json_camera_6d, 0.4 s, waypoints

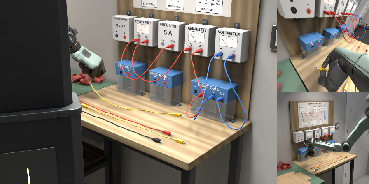R -207 -73 1702, -1 72 69, 95 22 -22, 0, tips 22 42 129, 24 68 132, 8 54 76, -14 51 67. Base. Camera 592, 0 -94 -33
{"arm": {"position": [-0.207, -0.073, 1.702], "rotation": [0.314, -0.657, 0.685, 0.949, 0.224, -0.220], "gripper": 0.000, "thumb": [0.022, 0.042, 0.129], "index": [0.024, 0.068, 0.132], "middle": [0.008, 0.054, 0.076], "ring": [-0.014, 0.051, 0.067]}, "base": [0.000, 0.000, 0.000]}

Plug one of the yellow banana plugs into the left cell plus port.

{"arm": {"position": [-0.126, -0.060, 1.685], "rotation": [0.646, -0.575, 0.501, 0.755, 0.390, -0.526], "gripper": 0.000, "thumb": [0.026, 0.060, 0.119], "index": [0.029, 0.049, 0.120], "middle": [0.008, 0.054, 0.076], "ring": [-0.014, 0.051, 0.068]}, "base": [0.000, 0.000, 0.000]}
